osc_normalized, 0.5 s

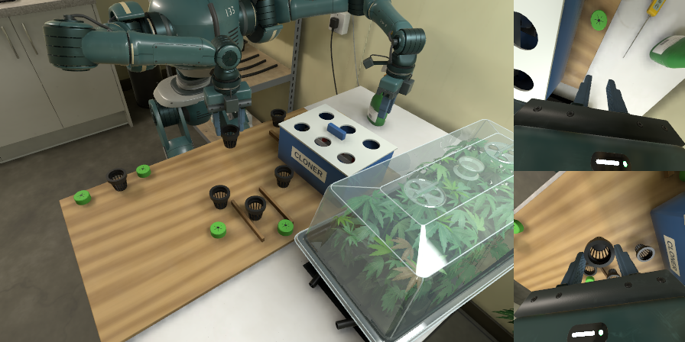R 369 -85 176, -1 0 -100, 23 97 0, 53. L 517 359 164, -2 1 -100, -28 96 2, 28. Base. Camera 1003 -400 681, -61 39 -68, 53 85 1

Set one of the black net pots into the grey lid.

[0.194, 0.652, 0.225, 0.000, 0.000, 0.000, 0.08, 0.000, 0.000, 0.000, 0.000, 0.000, 0.000, 0.50, 0.000, 0.000, 0.000]
